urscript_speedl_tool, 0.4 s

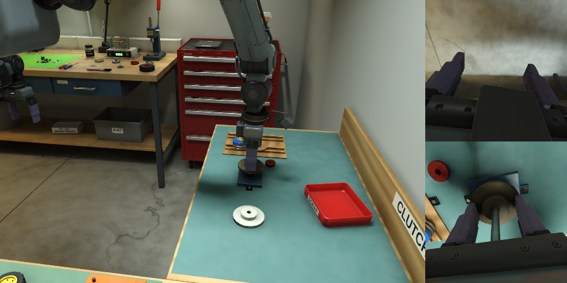R 112 460 775, 0 100 0, -15 0 -99, 57. L -734 489 1150, 0 100 0, 95 0 -30, 94. Base. Camera 522, 0 46 89, 100 0 0

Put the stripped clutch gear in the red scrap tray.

speedl(in_tool([0.000, 0.000, 0.000, 0.00, 0.00, 0.00]), a=5) # right
rq_move(200) # right
speedl(in_tool([0.000, 0.000, 0.000, 0.00, 0.00, 0.00]), a=5) # left
rq_move(0) # left
set_base([0.000, 0.000, 0.000])
